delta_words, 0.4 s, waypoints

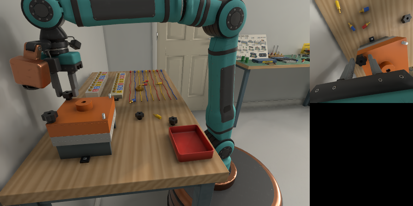R -275 203 481, 0 100 0, 100 0 -2, 40. Camera 349, 0 45 89, 100 1 0

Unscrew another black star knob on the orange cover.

R up 1 ccw 47 close 40
